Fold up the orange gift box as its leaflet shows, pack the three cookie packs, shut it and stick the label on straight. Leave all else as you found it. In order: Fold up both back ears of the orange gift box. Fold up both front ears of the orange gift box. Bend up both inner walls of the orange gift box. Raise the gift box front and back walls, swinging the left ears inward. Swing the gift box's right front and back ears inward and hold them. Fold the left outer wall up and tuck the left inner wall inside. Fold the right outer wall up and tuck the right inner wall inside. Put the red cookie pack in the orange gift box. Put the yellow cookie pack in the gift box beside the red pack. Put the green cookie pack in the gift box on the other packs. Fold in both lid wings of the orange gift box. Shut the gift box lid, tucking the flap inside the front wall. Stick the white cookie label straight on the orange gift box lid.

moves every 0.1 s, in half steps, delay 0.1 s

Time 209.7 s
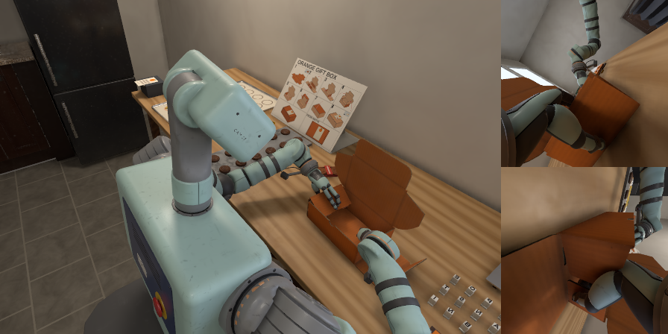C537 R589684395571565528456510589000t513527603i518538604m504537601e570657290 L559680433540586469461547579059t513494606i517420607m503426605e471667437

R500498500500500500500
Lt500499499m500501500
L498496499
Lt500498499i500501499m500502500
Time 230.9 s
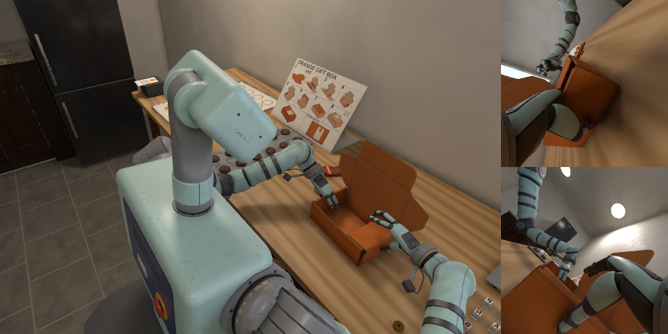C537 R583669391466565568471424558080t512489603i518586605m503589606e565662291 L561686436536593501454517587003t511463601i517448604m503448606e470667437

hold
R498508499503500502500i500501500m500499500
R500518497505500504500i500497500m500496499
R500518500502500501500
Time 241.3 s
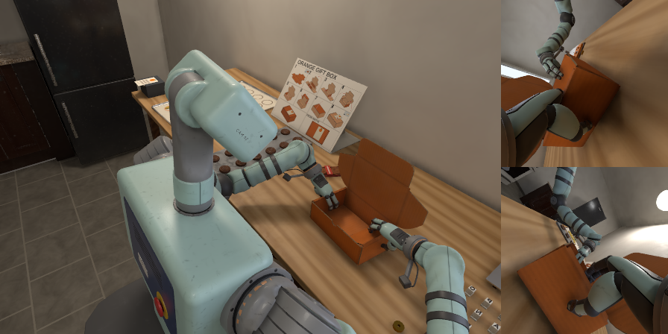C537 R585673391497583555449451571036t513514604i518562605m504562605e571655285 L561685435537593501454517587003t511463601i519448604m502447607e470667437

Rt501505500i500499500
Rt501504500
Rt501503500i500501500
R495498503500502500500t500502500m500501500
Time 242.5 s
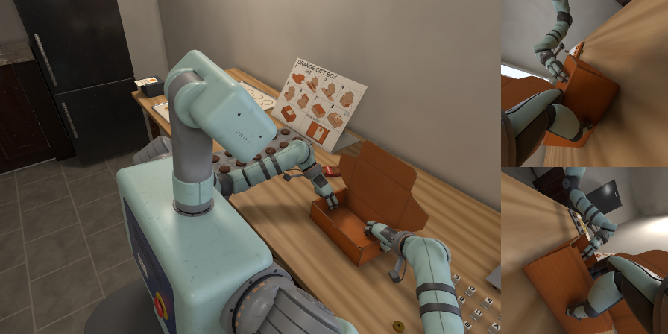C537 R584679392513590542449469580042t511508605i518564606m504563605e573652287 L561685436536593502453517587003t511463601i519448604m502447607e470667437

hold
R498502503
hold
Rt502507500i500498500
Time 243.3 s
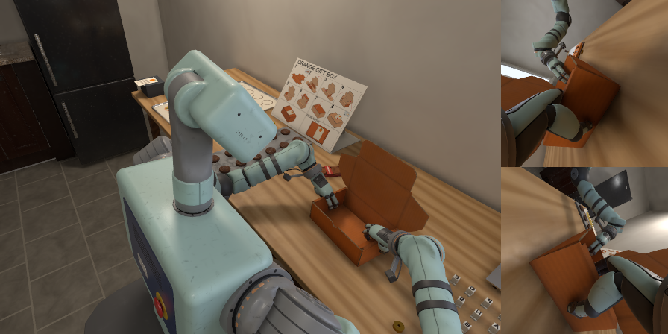C537 R585681392518591538449476583033t511513604i518557604m504559604e574651287 L561685436536593502453517587003t511463601i519448604m502448606e470667437

R498504499497502500500t503519496i500496499
R498506499497502498500t503519496i499496499m500499499
R498506499497500498500i499496499m500498499
R497504500t504520495i500493498m500495499 Li500513495
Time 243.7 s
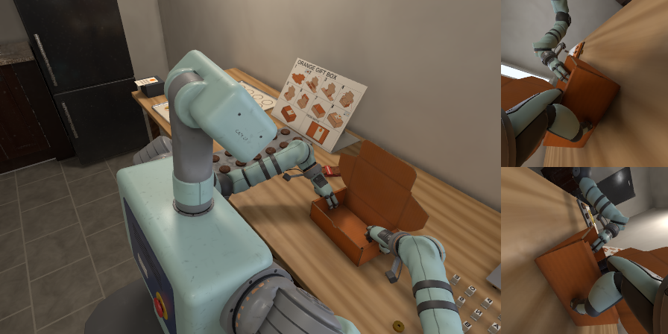C537 R586682391520591535450479584024t511519603i517554604m504557604e574650287 L561685436536593502453517587003t511464601i518448605m503448607e470667437

R497506500497500500500t504520495i500492498
R498506499496502499500t504520495i500492498m500495500
R497506500t505521494i500493498m500496499 Li499511496
R497506500498500499500t505520493i500493498m500495499
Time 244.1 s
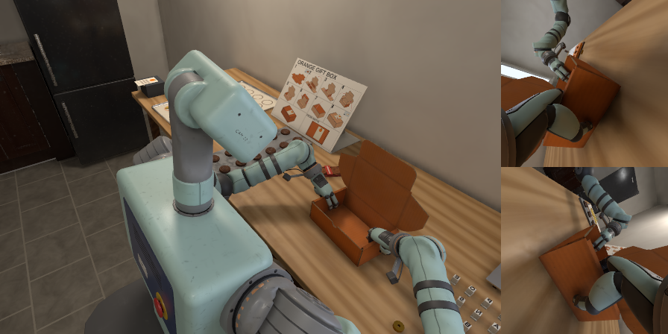C537 R587683390521592533450481585011t510526602i517548602m504552603e574650287 L561685436536593502453517587003t511464601i519449605m503448607e470667437

R496504502498500499500t505521493i500494498m500496499
Rt505521492i499494498m500496499
Rt506521492i499492497m500497499
Rt506522491m500497500
Rt506523490i500491496m500497499
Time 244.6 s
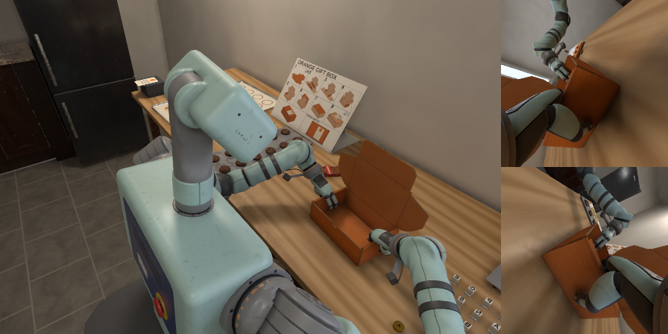C537 R587683389522592532451482585004t510529602i517545602m504547602e574649286 L561685436536593502453517587003t511464601i519448605m503448607e470667437

R495508506t506524490m500497499
R496512505t506523490
R496516505t505522491
R498522503i499492496m500498499
R498526503t506520492i499492497
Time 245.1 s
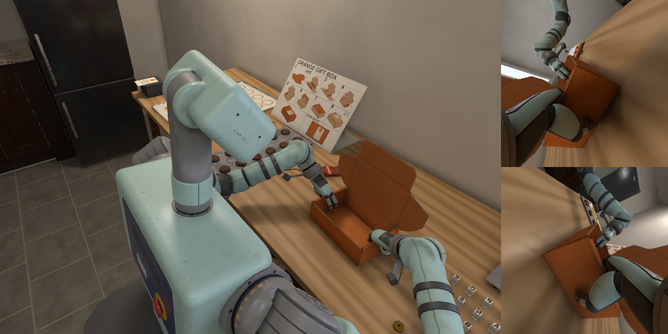C537 R587684389522592532451482585004t509530602i518545602m504547602e574650286 L561685436536593502453517587003t511464601i519448605m503448607e470667437

R499528504
R499528504
R500530503497498500500
R500534503t507518493 Lt505473482
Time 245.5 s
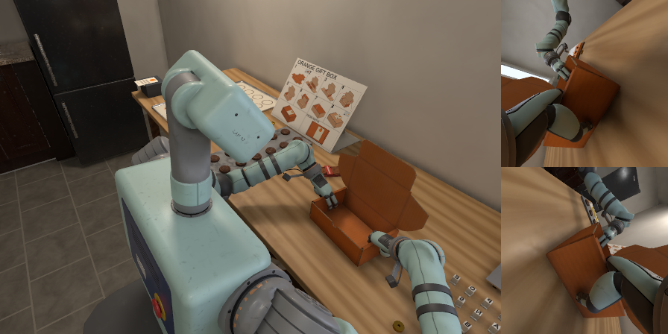C537 R587685389522592533451482585004t508531601i517546603m504548602e573651286 L561685436536593502453517587003t511464601i519448605m503448607e470667437

R502534501
R502536501m500498499
hold
hold
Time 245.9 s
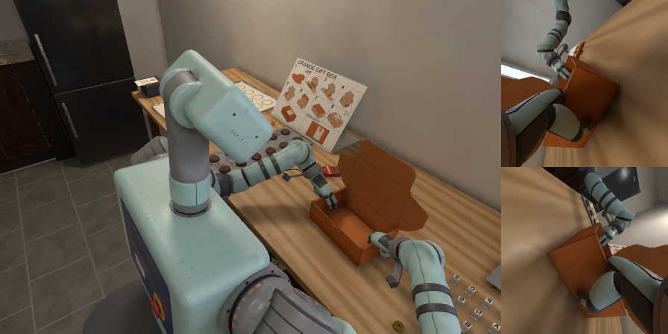C537 R587686389522592532451482585004t508531601i517547603m504548602e573651287 L560685436536593502453517587003t511464601i519448605m503448607e470667437

hold
hold
R499528502t504510497i500495498m500498500 L501500498t502484492i499507498m500506498
R497524500t500501500i500499500m500499500 L498502499t500498500i500501500m500501500
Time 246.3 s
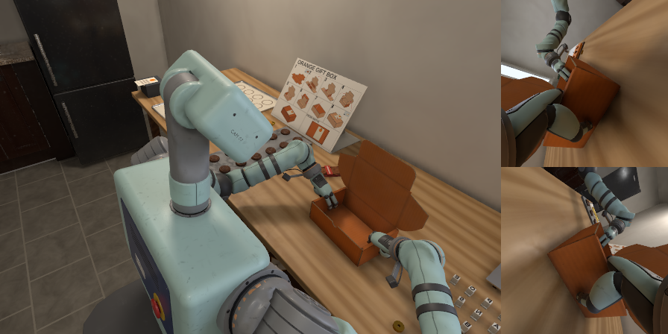C537 R587686389521592532451482585004t508531601i517547603m503549602e574651287 L560685436536593502453517587003t511464601i519448605m503448607e470667437

R497522500t500499500i500501500m500501500 Lt500501500i500499500m500499500
R498524499t501499500i500502500m500502500 L498504499t500501500i500498500m500498500
Rt501499500i500502500m500503500 Lt500501499m500498499
Rt501498500i500503500m500503500 L497506500t500502500i500497500m500497500
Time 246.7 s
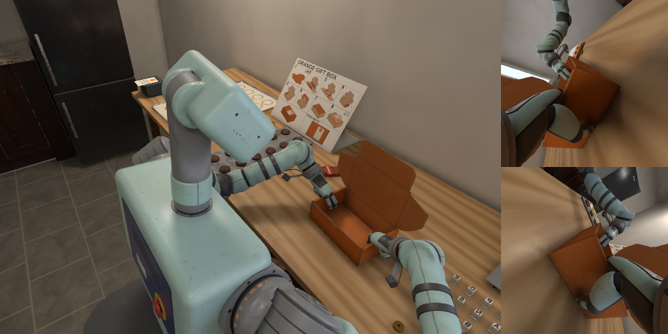C537 R586686389520593531451482585008t507528601i516548603m503550603e574651287 L560685436536593501453517587008t510466602i519446605m503446607e470667437

Rt503491501i500510501m500509501 L497504500t501511501i500491500m500492499
R501520498t505481502i501517502m500515502 L500502500t502521502i500483500m501488499
R501518498t505478502i501521502m500520502 L500500500t502523502i499476499m501486499
R501508498t503479502i501521501m500520502 L500490500t501522502i499479499m501484499
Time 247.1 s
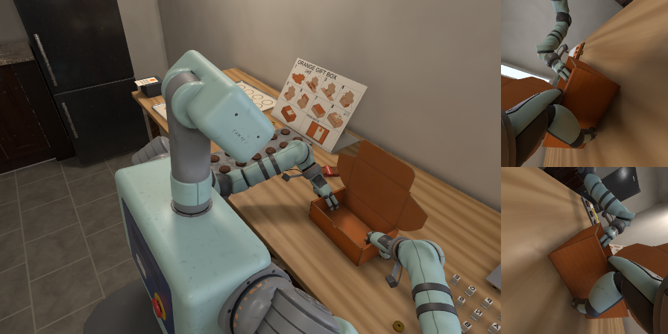C537 R586686389520593531450482585033t510516603i517561605m503562604e574651287 L560685435536593501453517587032t511480603i519434605m503437606e469667437

R500474497t501485501i500516500m500516501 L498456499t501519501i499486500m500484499
R497434498i500510500m500510500 L495420496
R488412493502500497500 L484410488i500500501
R477414487503500500500 L472418480500498500500e496478525
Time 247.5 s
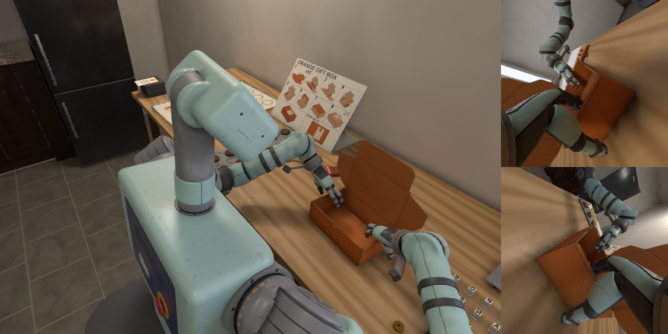C537 R586677389521593531450483585070t512498605i517581606m503580606e576647286 L560674435537593502453517587071t513501605i518416605m503420605e470665441

R466428478502500507500 L457436471493496502500t500501500i500502500e484490518
R456444468500498513500t501500500 L443456462485496506500e466500514
R444462458501496518500 L432474454481496508500e454510510
R432476451500494523500 L424482448478496508500e445514505
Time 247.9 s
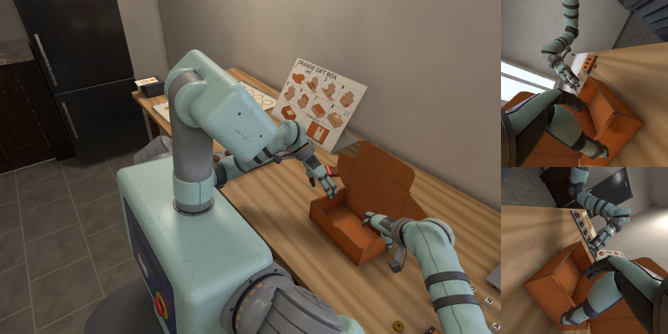C537 R578663383516593533451479584071t512497605i517582606m503581605e578639280 L549662428534594497450521584072t513503604i518418605m503419605e465662446

R427480447500494523500 L421484445478496508500e442516502
R425480446500494523500 L420484447481496508500e442514500
R424482445499494524500 L420484447481496508500e441512497
R423482446499494524500 L420484447478496508500e441510494
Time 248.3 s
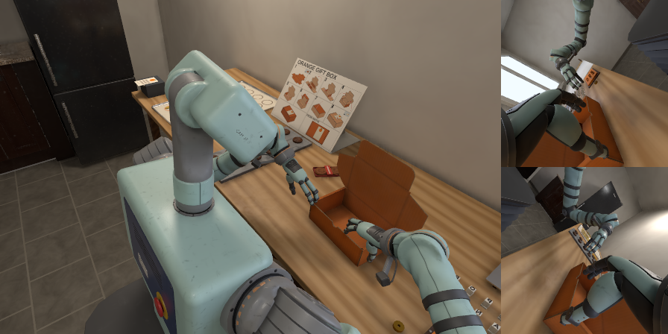C537 R561659372499594533452470582071t513497605i517581606m503581605e576637269 L532658416529594485446529579072t513503604i518418605m503419605e452665447

R425484446500494523500 L421484445478496508500e438510492
R430484450500496523500 L427484450481496508500e445508489
R455488470 L455490470488498506500
R483496489 L483498489
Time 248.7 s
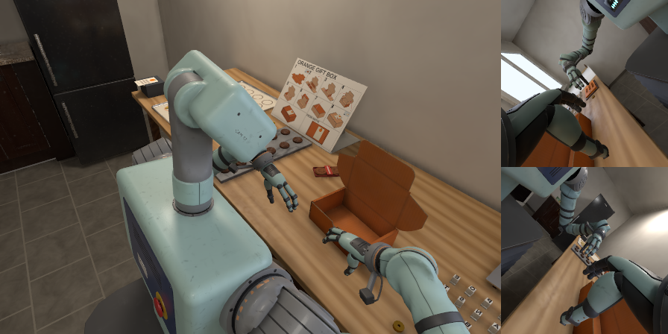C537 R546655361483593533455463581071t513497605i517581606m503581605e571634258 L516655405525593473441536572072t513503604i518418605m503419605e439667445

hold
R502500501499498502500
hold
hold
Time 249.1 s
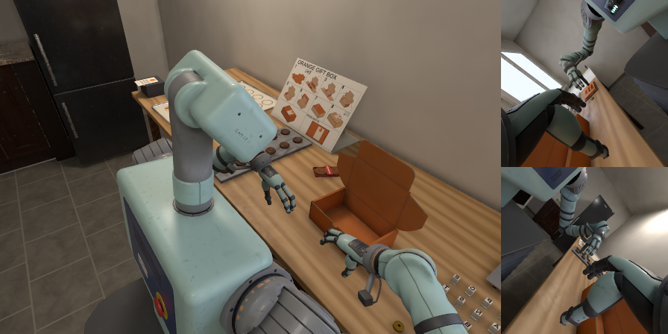C537 R545655361482593532454463581071t513497605i517581606m503581605e571633258 L515655405524593472441537572072t513503604i518418605m503419605e437668445

hold
hold
R498498499
hold
L497500500
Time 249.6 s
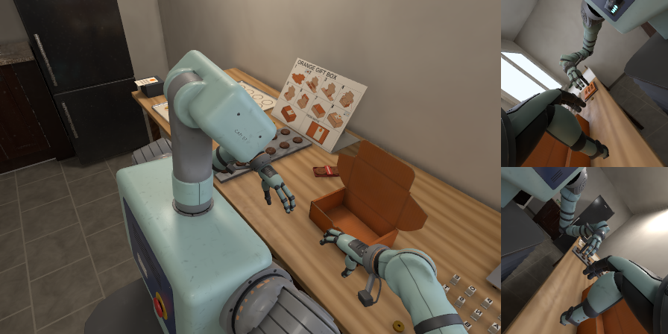C537 R545655361482593532454463581071t513497605i517581606m503581605e571633258 L515655405524593472441537572072t513503604i518418605m503419605e437668445

hold
hold
hold
B499504495
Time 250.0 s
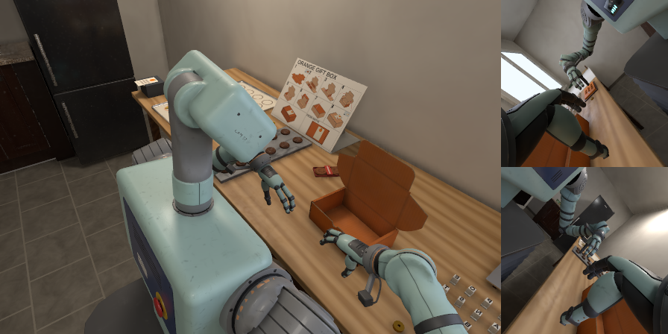C537 R545655361482593532454463581071t513497605i517581606m503581605e571633257 L515656405524593472441537572072t513503604i518418605m503419605e437668445

B498515482
B497529465
B495541450
R490494510 L490498510 B494549442
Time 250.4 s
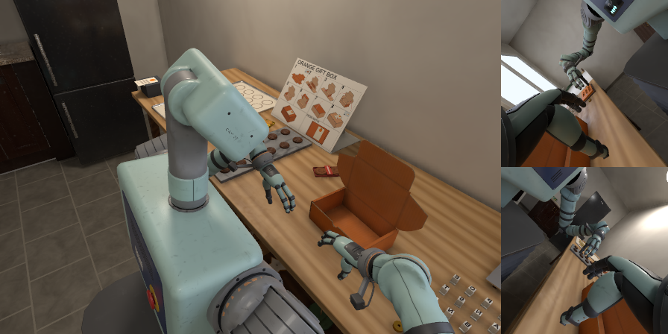C537 R542655360484593534461462584071t513497605i517581606m503581605e562633257 L515656406522593471447536576072t513503604i518418605m503419605e438668451

B495550441
B496544448
B496533460
B498518477
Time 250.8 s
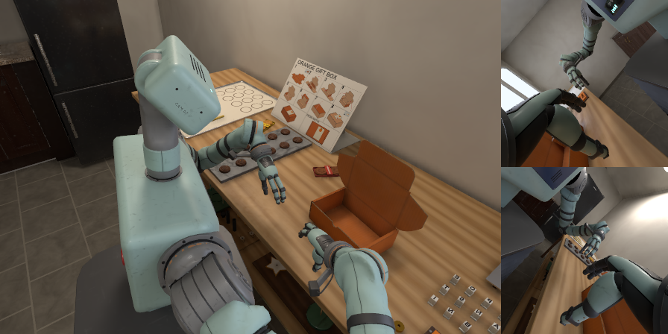C537 R530655366490593535475463590071t513497605i517581606m503581605e533633257 L511656415517593467460537584072t513503604i518418605m503419605e445668470

hold
L502496488 B500500499
B499501499
B499503497
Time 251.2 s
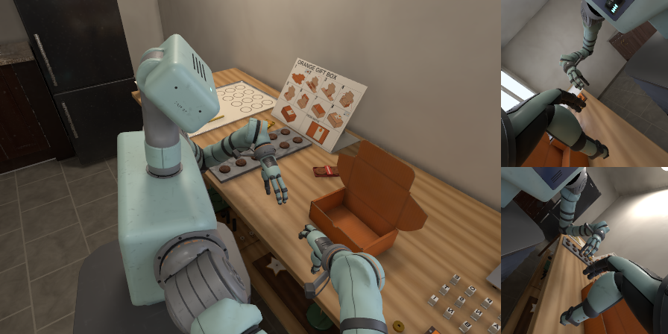C537 R530655364491593536478463590071t513497605i517581606m503581605e526633258 L513656414515593467462537585072t513503604i518418605m503419605e448668474

B499504496
B499505494
B499506493
B499507492
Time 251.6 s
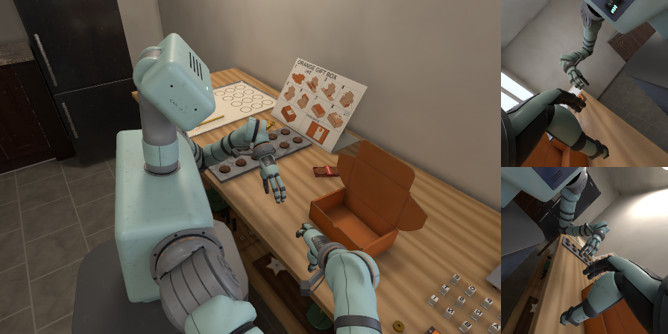C537 R528655365492593536479463590071t513497605i517581606m503581605e524633258 L512656416515593466464537585072t513503604i518418605m503419605e448668476

B499507491
B499508490
B499509489
B499509489
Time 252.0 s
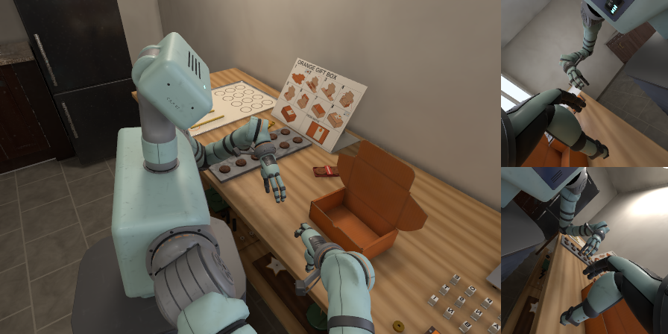C537 R527655365493593537482463591071t513497605i517581606m503581605e520633259 L512656417514593466466537587072t513503604i518418605m503419605e450668479

B499510489
B499510488
R497498500 B498510487
B498510487
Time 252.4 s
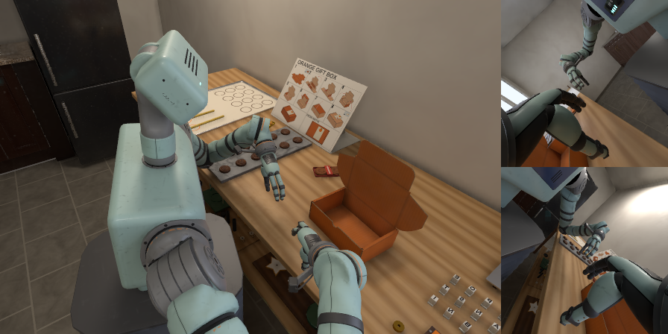C537 R525655367494593537485463592071t513497605i517581606m503581605e514633261 L512656418513593465469537588072t513503604i518418605m503419605e452668482

B498511487
B499511488
B499510488
B499510488
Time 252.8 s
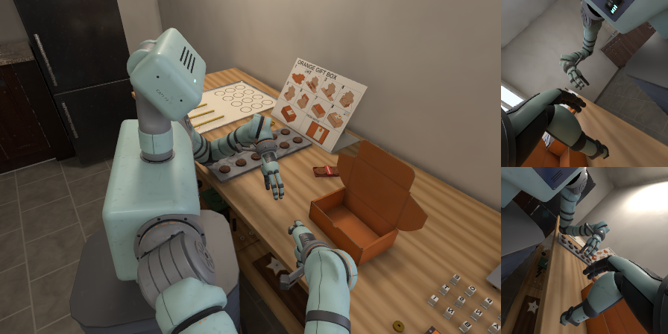C537 R523655368495593537488463592071t513497605i517581606m503581605e508633262 L512656420512593465473537589072t513503604i518418605m503419605e454668486

B498510488
B498509489
B499508490
B499508490
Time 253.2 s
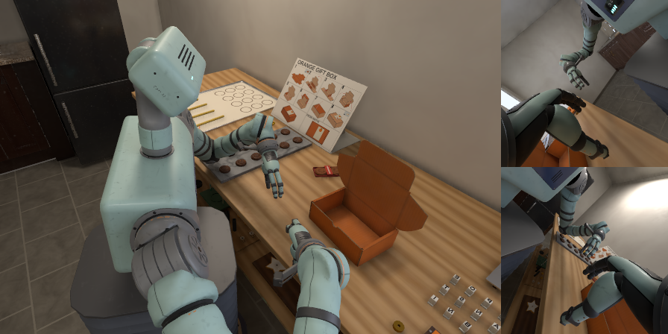C537 R521655369497593537492463592071t513497605i517581606m503581605e502633264 L512656421510593465476537590072t513503604i518418605m503419605e457668490

B499508491
B499507492
B499505493
B499505494
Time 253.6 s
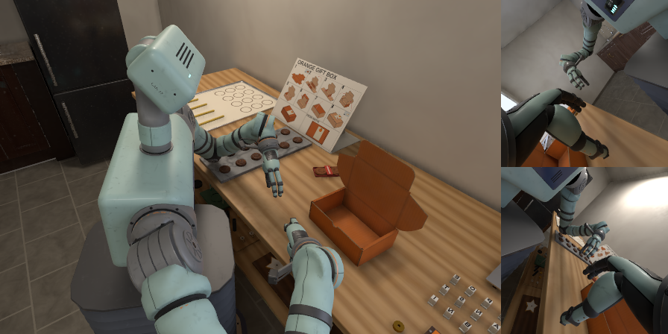C537 R520655370498593537494463593071t513497605i517581606m503581605e498633265 L512656422509593464478537590072t513503604i518418605m503419605e459668492

B500504495
B500503496
hold
hold
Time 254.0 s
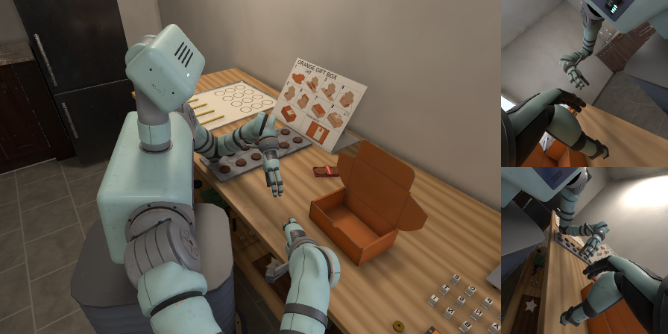C537 R519655370498593537495463593071t513497605i517581606m503581605e496633266 L512656423509593464480537591072t513503604i518418605m503419605e460668494

B500501499
hold
B499501498
B499502497
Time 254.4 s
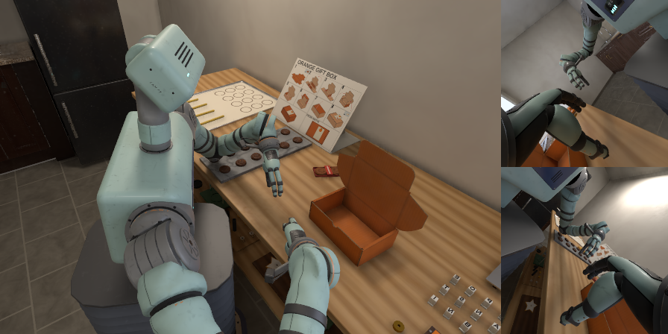C537 R519655370498593537496463593071t513497605i517581606m503581605e495633266 L512656423509593464480537591072t513503604i518418605m503419605e460668494

B500503496
B500504496
B499504496
B499505495
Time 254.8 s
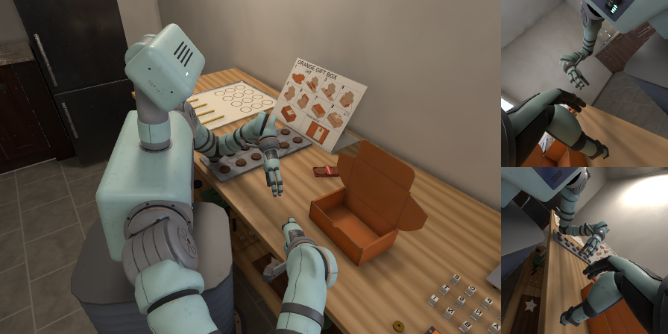C537 R518655370499593537497463593071t513497605i517581606m503581605e494633267 L512656423508593464481537591072t513503604i518418605m503419605e461668495

B499505494
B499505494
B499505494
B500505494
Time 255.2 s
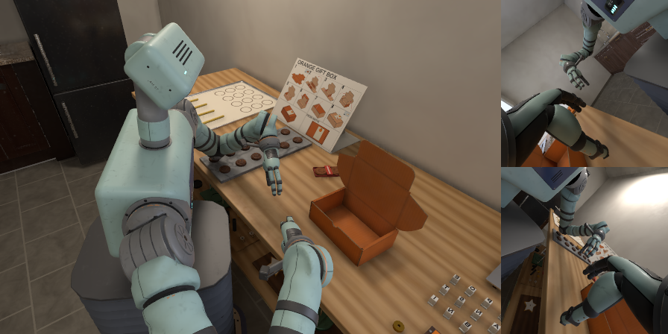C537 R517655371499593537498463593071t513497605i517581606m503581605e491633268 L512656424508593464482537591072t513503604i518418605m503419605e462668497

B500505494
B499504494
B499504495
B500504496
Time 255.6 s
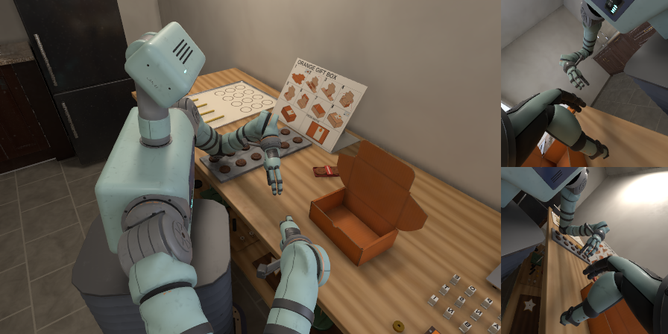C537 R517655372500593537500463593071t513497605i517581606m503581605e488633269 L512656425507593464484537592072t513503604i518418605m503419605e463668498

B500503496
B499502496
B499502498
B500502499
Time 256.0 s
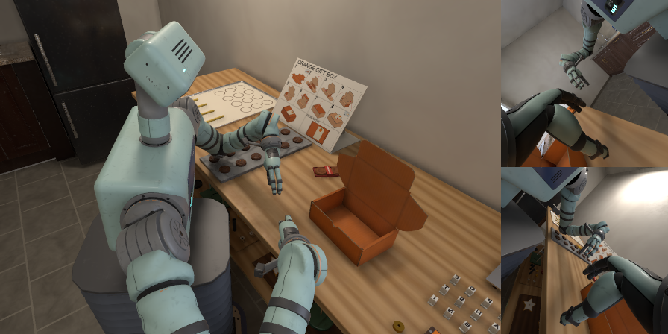C537 R516655372500593537501463593071t513497605i517581606m503581605e486633270 L512656425507593464485537592072t513503604i518418605m503419605e464668499

hold
hold
hold
hold
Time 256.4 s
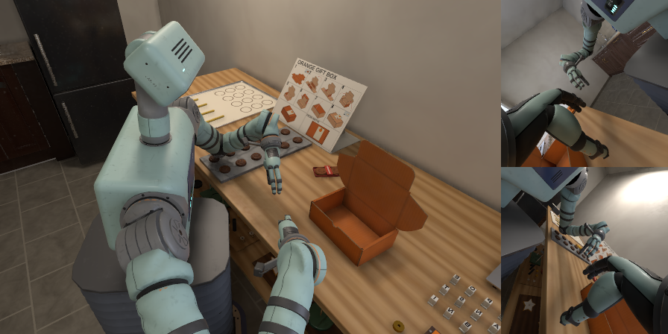C537 R516655372500593537501463593071t513497605i517581606m503581605e486633270 L512656426507593464485537592072t513503604i518418605m503419605e465668500

hold
hold
L503498505
L532500533507502498500
L560502563512504497500
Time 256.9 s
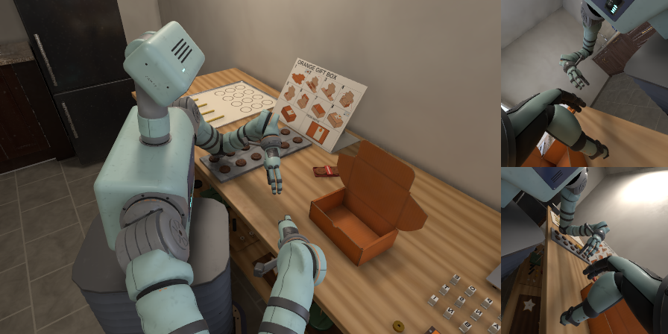C537 R516655372500593537501463593071t513497605i517581606m503581605e486633270 L513656426507593464485537592072t513503604i518418605m503419605e465668500

L573504576515504497500e530464524
L576506578515502497500e533466516
L575508580515502497500e534466515
L573508578517504495500e537466511
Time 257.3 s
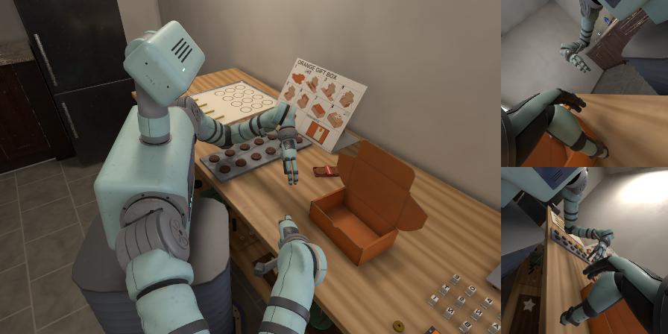C537 R516655372500593537501463593071t513497605i517581606m503581605e486633270 L528657441508596473489528595072t513503604i518418605m503419605e471660505

L573510576517504495500
L574512574517502495500
L574514577517502495500
L574518577517504495500
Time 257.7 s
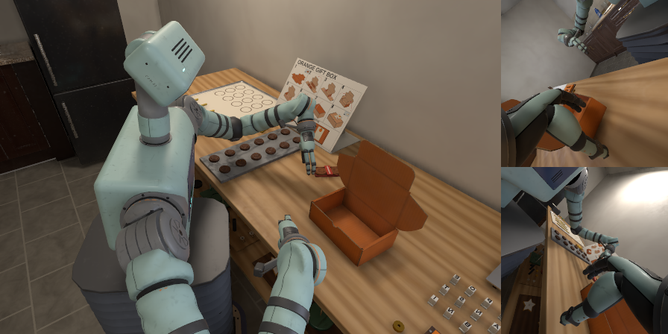C537 R516655372500593537501463593071t513497605i517581606m503581605e486633270 L545660458509598483492518598072t513503604i518418605m503419605e479652506

L573520576517504495500e551474481
L573520576517502495500e555474475
L574522574517502495500
L568522569517502495500
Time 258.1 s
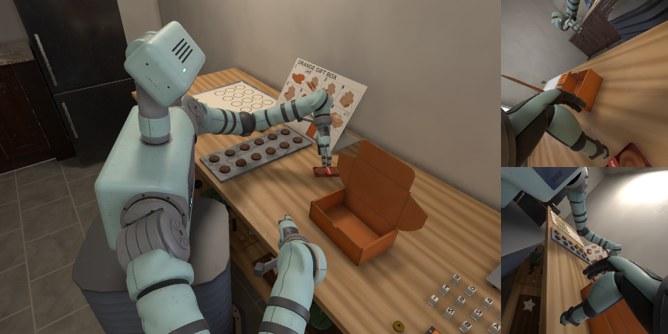C537 R516655372500593537501463593071t513497605i517581606m503581605e486633270 L562665475512599493495508600072t513503604i518418605m503419605e490646503

L539512541511502496500
L511502512
hold
hold
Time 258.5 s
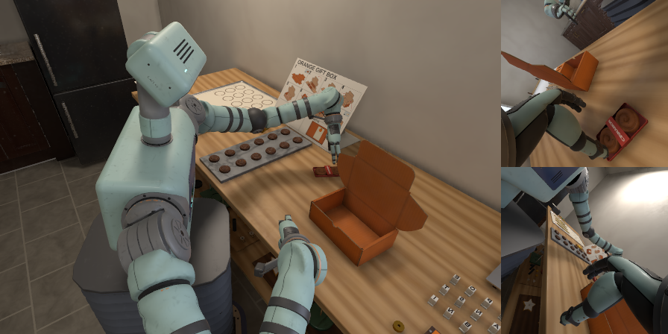C537 R516655372500593537501463593071t513497605i517581606m503581605e486633270 L572668485514599499497501600072t513503604i518418605m503419605e498640499

hold
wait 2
L498496499
hold
hold
